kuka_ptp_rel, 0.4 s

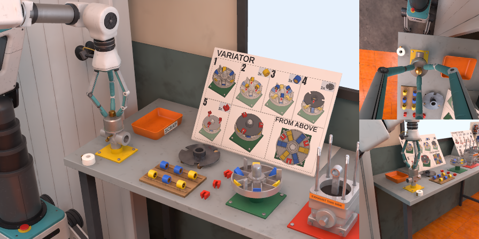R joints 124 13 -106 111 113 -73 20, 492 81 145, 0 0 -100, 35 94 0, 29, tips 0 -21 199, 18 10 199, -18 11 200. Torso joints 271. Camera 1702 -989 952, -58 66 -47, 77 64 -5

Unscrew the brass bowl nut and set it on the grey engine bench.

PTP_REL {A1 5.39, A2 -2.29, A3 -5.44, A4 -0.18, A5 4.70, A6 5.67, A7 41.81}
GRIP(28.9)
